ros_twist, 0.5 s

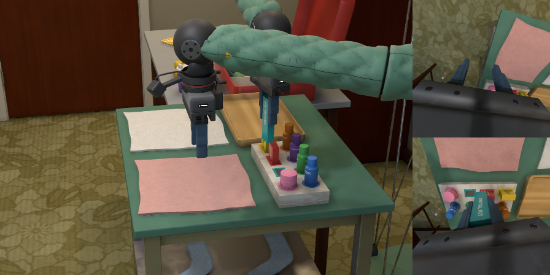R 635 232 161, 0 0 -100, 22 -98 0, 29. L 835 454 213, 0 0 -100, 0 -100 0, 50. Camera 1026 1652 805, -15 -89 -43, -98 17 -1

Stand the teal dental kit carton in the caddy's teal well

right_twist: {linear: {x: -0.038, y: 0.067, z: -0.104}, angular: {x: 0.01, y: 0.00, z: -0.39}}
right_gripper: {position: 0.023}
left_twist: {linear: {x: 0.001, y: 0.000, z: -0.001}, angular: {x: 0.00, y: 0.00, z: 0.00}}
left_gripper: {position: 0.050}
